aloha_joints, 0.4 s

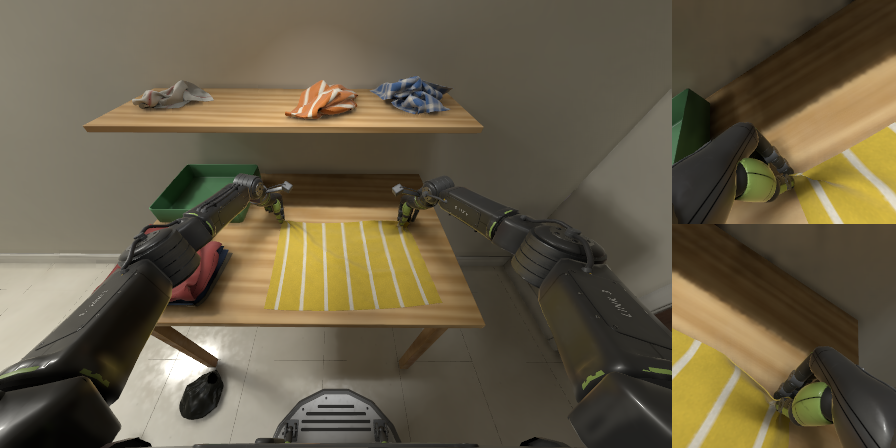R joints 72 29 -84 48 -105 46 -154, 671 -233 30, -13 15 -98, 99 0 -13, 0, tips 10 43 124, 18 51 126, 4 54 127, -13 47 122, -27 49 109. L joints 68 18 -68 35 65 -51 18, 691 199 23, -14 -15 -98, -99 1 14, 0, tips 12 -41 125, 17 -51 126, 6 -45 63, -10 -43 56, -22 -42 51. Torso joints 394. Base. Head 0 46. Camera 106 -1 604, 69 0 -72, 0 -100 0
[1.183, 0.316, -1.187, 0.617, 1.137, -0.885, 0.320, 0.00, 0.012, -0.041, 0.125, 0.017, -0.051, 0.126, 0.006, -0.045, 0.063, -0.010, -0.043, 0.056, -0.022, -0.042, 0.051, 1.253, 0.504, -1.474, 0.846, -1.828, 0.811, -2.691, 0.00, 0.010, 0.043, 0.124, 0.018, 0.051, 0.126, 0.004, 0.054, 0.127, -0.013, 0.047, 0.122, -0.027, 0.049, 0.109, 0.394, 0.000, 0.000, 0.000, -0.001, 0.800]

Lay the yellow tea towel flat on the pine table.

[1.201, 0.276, -1.174, 0.533, 1.157, -0.878, 0.266, 0.00, 0.015, -0.035, 0.124, 0.016, -0.058, 0.126, 0.006, -0.044, 0.069, -0.010, -0.043, 0.059, -0.022, -0.041, 0.054, 1.252, 0.510, -1.476, 0.858, -1.849, 0.779, -2.675, 0.00, 0.015, 0.037, 0.124, 0.021, 0.062, 0.128, 0.004, 0.065, 0.127, -0.014, 0.061, 0.123, -0.030, 0.067, 0.111, 0.394, 0.000, 0.000, 0.000, -0.001, 0.801]
